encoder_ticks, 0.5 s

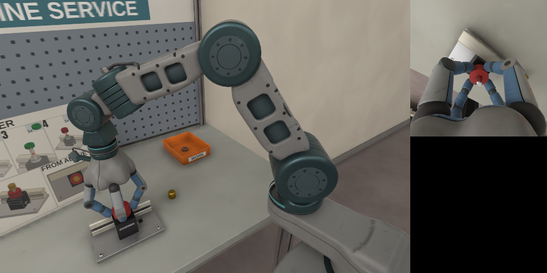R joints -10 -41 25 93 -1 62 149, 482 351 90, -1 0 -100, -13 -99 0, 39, tips 0 -28 157, 29 0 158, 0 30 157, -29 0 157. Torso joints 581. Base. Camera -12 397 515, 75 -46 -47, -54 -84 -4
1933,1584,2333,3106,2042,2755,3741,39,0,-28,157,29,0,158,0,30,157,-29,0,157,581,0,0,2048

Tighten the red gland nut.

2007,1487,2364,3061,2045,2767,3098,56,0,-37,158,38,0,158,0,38,157,-38,0,157,582,0,0,2048
